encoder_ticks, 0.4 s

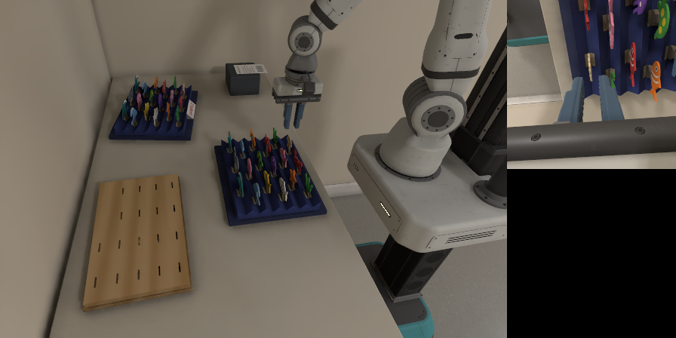R joints 24 4 141 -1 35 -113, 341 -130 126, 0 -1 -100, 100 -2 0, 16. Torso joints 503. Base. Camera 621 550 590, -20 -73 -65, -97 22 6
2326,2092,3651,2040,2448,765,16,503,0,0,2048

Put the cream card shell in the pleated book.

2295,1998,3545,2043,2649,793,56,503,0,0,2048
